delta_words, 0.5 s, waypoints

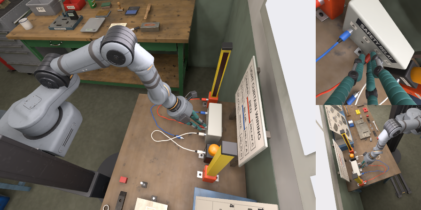R 116 731 342, 59 80 -12, 78 -60 -16, 17. Base. Camera 794, -11 83 54, 99 13 0

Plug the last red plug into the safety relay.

R left 2 up 1 open 15 B500500500
